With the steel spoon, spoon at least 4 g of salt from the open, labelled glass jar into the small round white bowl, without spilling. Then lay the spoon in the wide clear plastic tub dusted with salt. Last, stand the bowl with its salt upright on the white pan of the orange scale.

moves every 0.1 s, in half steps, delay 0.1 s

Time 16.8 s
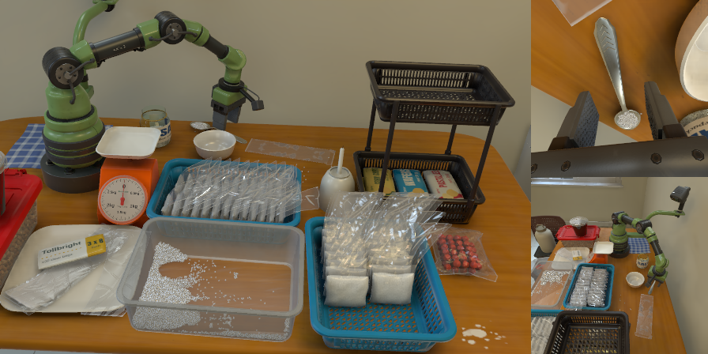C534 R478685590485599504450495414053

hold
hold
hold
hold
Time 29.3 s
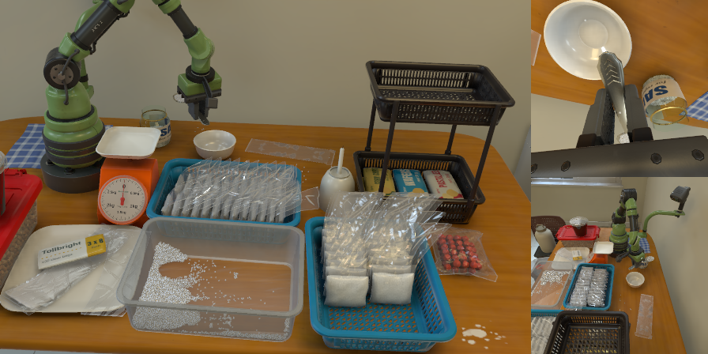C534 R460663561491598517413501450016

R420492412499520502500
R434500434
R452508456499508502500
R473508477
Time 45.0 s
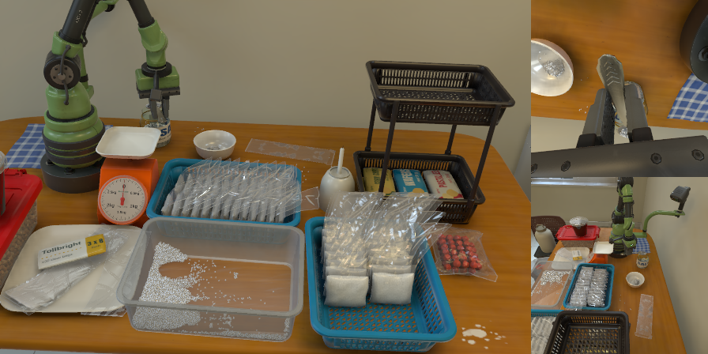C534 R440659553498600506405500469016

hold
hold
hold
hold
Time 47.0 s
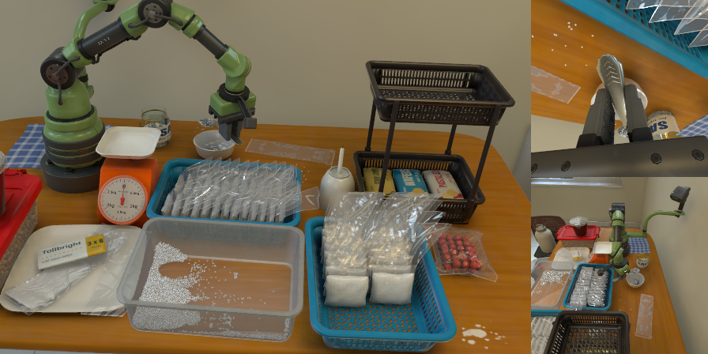C534 R485667540490599514419500442016

R515518492474508481500
R484498501462520473500
R470484508453524469500
R465476514450526470500
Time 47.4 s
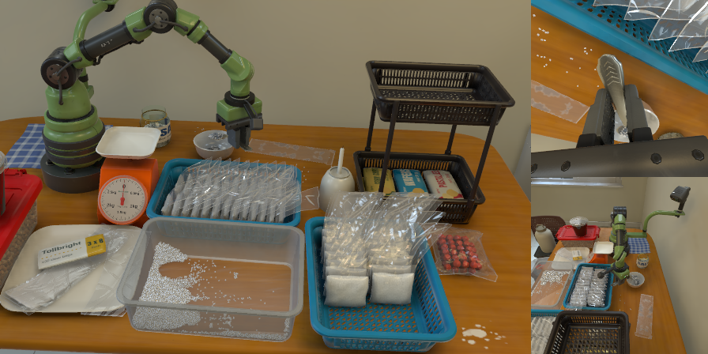C534 R488670538500600499416499445016

R465472519449526472500
R464468525447528473500
R464466530444530474500
R464466534441530475500
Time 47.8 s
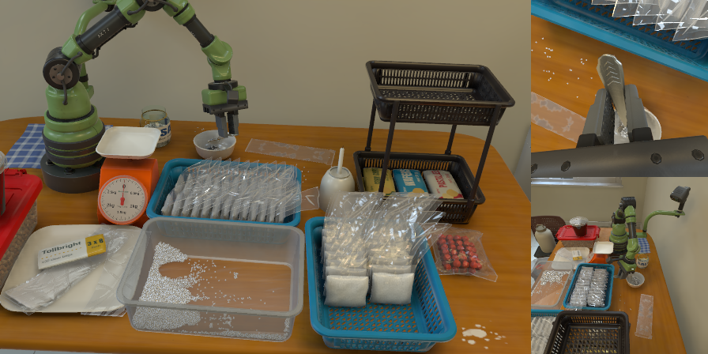C534 R482666541513594469409499458016

R467468538442530477500
R471472537446530479500
R477476535450526483500
R483482532459522488500
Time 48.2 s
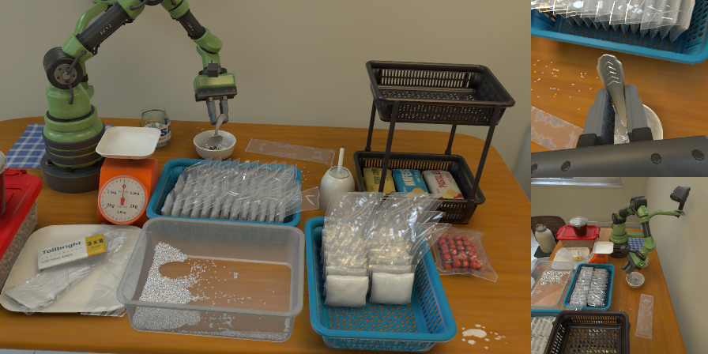C534 R476660547516577439403499474016

R486488529466518493500
R490494522476514495500
R492496516481510498500
hold
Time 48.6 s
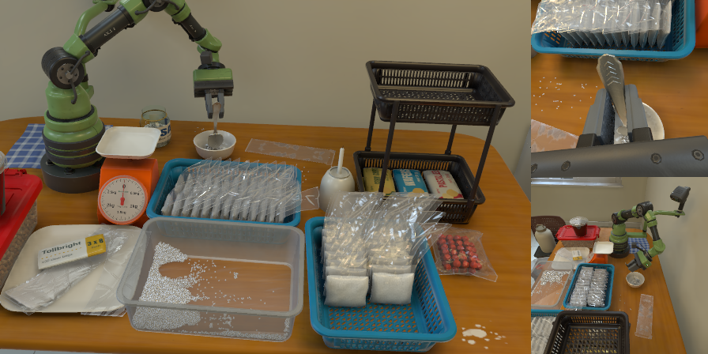C534 R474659552512564424401500484016

hold
hold
hold
hold
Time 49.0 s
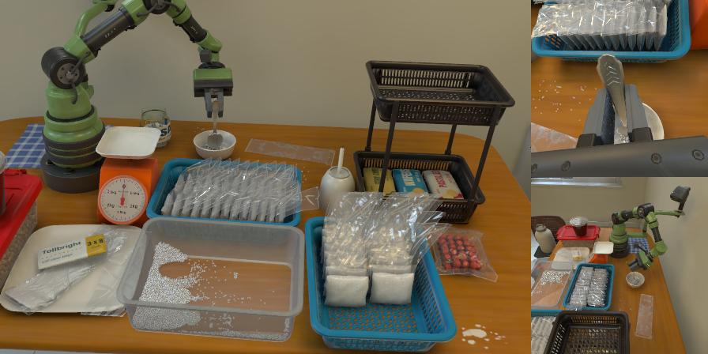C534 R474658553511561422401500486016

hold
hold
R500480500
R495460502
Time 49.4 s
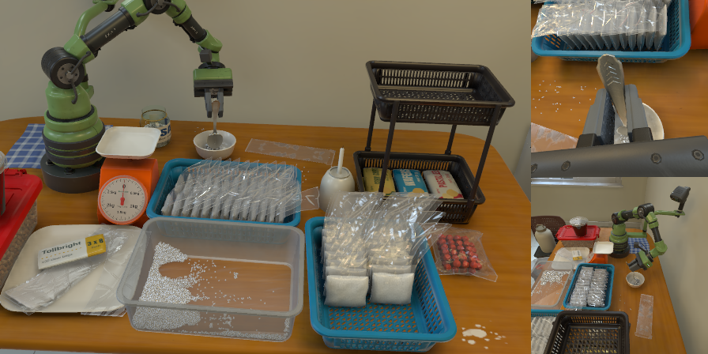C534 R474658553511561422401500486016

R472434507506502501500
R441420512514502502500
R405418519523504502500
R378424525530506503500
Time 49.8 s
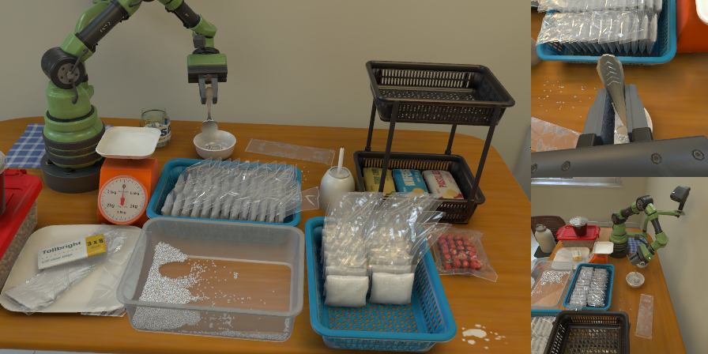C534 R468648554511565425401500486016

R360438529533506505500
R355454531535506505500
R360476529532506506500
R375500527529506505500
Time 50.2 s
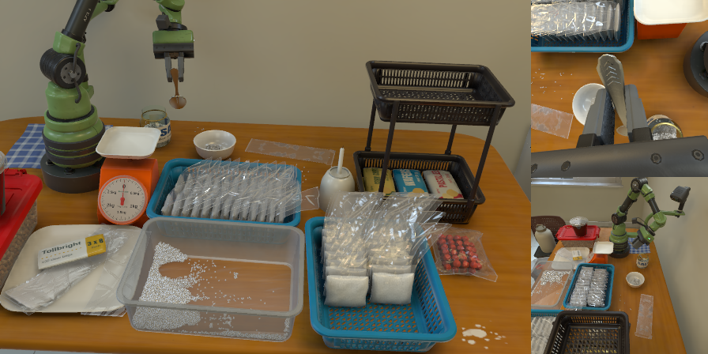C534 R447638559508578437401501488016

R408534526515508505500
R446558526499508502500
R474568528482510500500
R486564531468512498500
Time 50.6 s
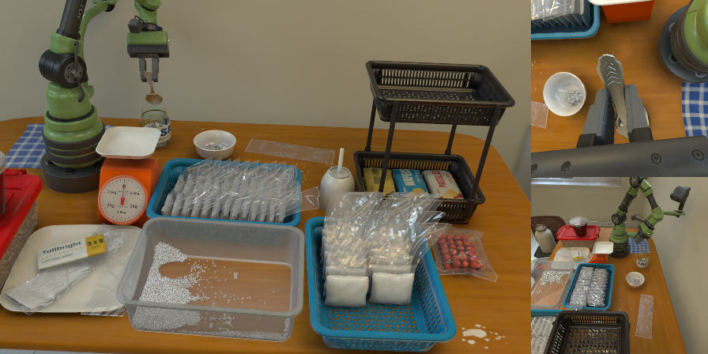C534 R433643563505582443400500492016

R490552531459514498500
R493542530454514498500
R494548522461512499500
R496556514471510500500
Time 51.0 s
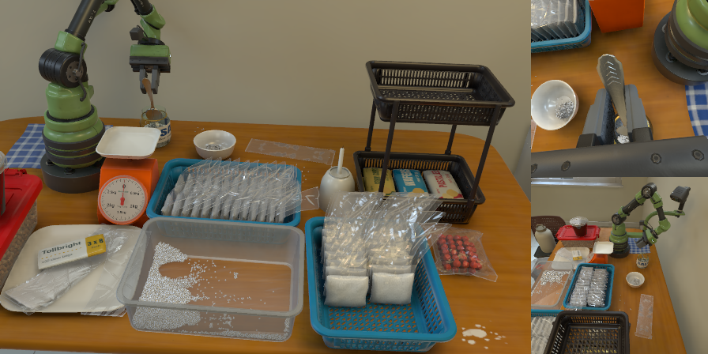C534 R431652568500567425400500499016

R499558506496502500500
R502550501518494500500
R504538497535490501500
R504528497539488501500
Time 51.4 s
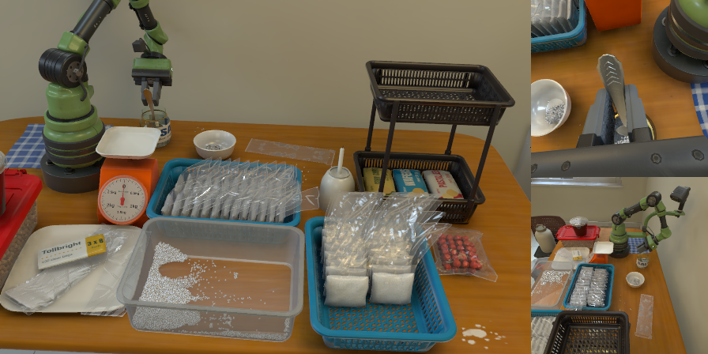C534 R431660569500565424400500500016

R503520499535490501500
R503514499526492501500
R502510501522494501500
R502508501520494500500
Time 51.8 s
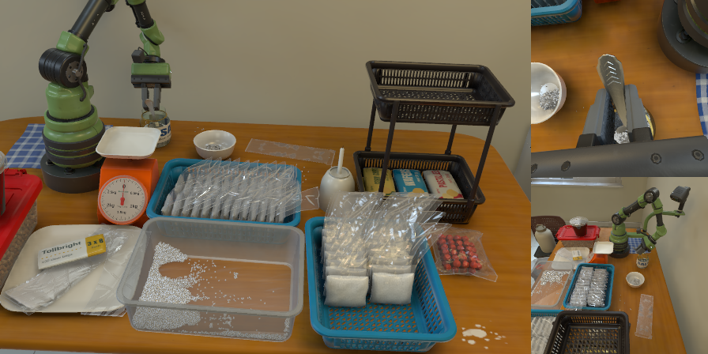C534 R432664568503577437400500495016

R502506501515494501500
R503504499511496501500
R503500495511496501500
R503496488515496501500
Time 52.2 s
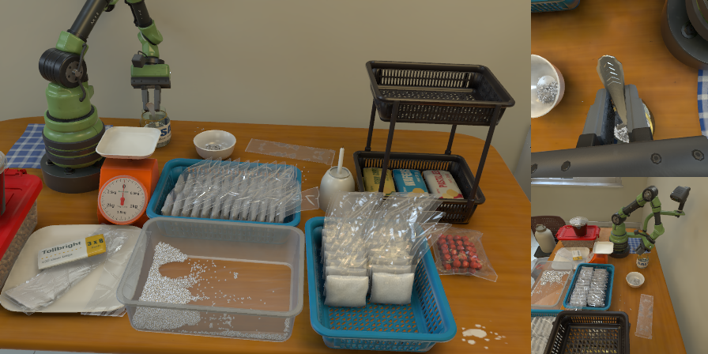C534 R432665568505582443400500492016

R505494480525492503500
R508492473535488505500
R511492468545486508500
R514494465548484507500
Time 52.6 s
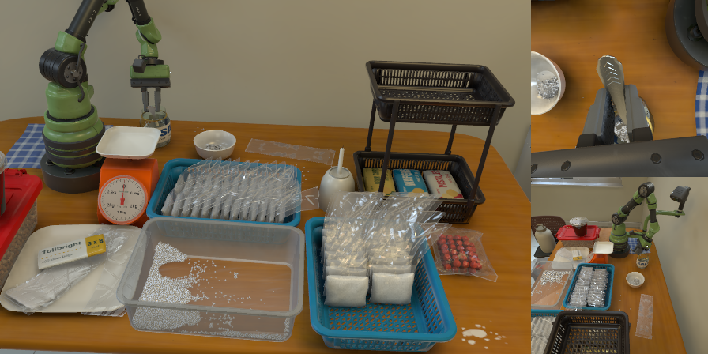C534 R433664565505590456401500487016

R513498468544486505500
R512500475537488506500
R508498482529490505500
R509496485522492504500
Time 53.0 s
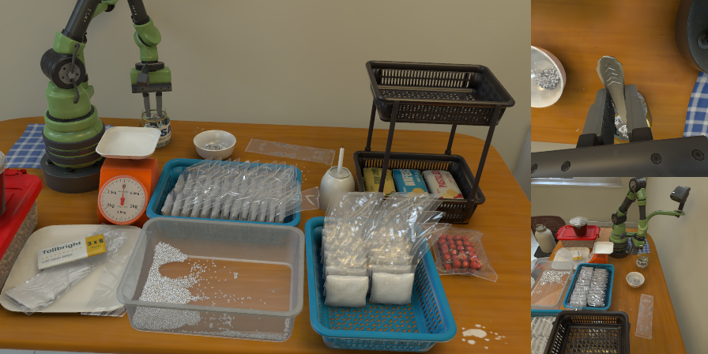C534 R435664560504598480402500480016

R508492484516494503500
R508488482510496502500
R508484479508498502500
R510484478510496502500
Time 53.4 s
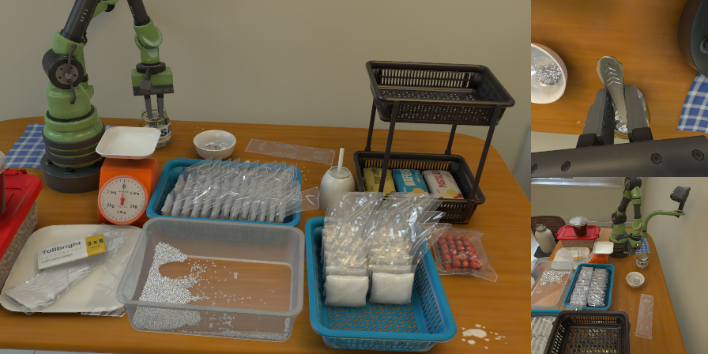C534 R436662558503599490403500476016

R509484480514496504500
R510486483515494505500
R511488485520492505500
R510490487522492506500
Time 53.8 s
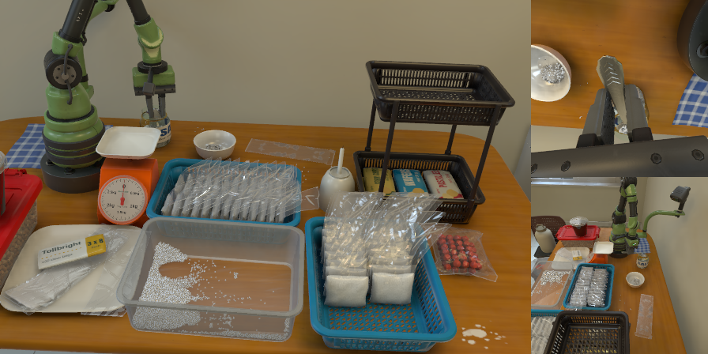C534 R438660554500600497403500474016

R511494490525490507500
R511498492525490507500
R510502493520492505500
hold
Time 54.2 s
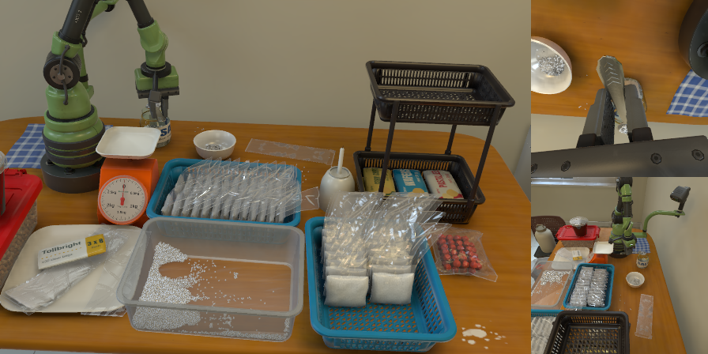C534 R439659553496599511405499469016

hold
R500500500
R500500500502500501500
hold
